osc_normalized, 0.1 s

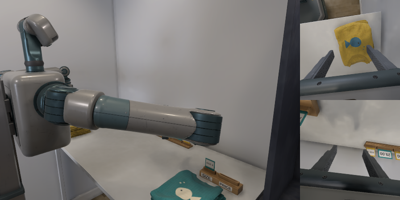R 685 -262 133, 70 0 -71, 0 100 0, 78. L 350 593 231, -1 0 -100, -1 100 0, 100. Base. Camera -114 -859 582, 64 73 -22, 75 -66 -2

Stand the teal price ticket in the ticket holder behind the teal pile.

[0.052, 0.124, -0.009, 0.004, -0.002, -0.001, -0.29, 0.000, 0.000, 0.000, 0.000, 0.000, 0.000, -0.57, 0.000, 0.000, 0.000]
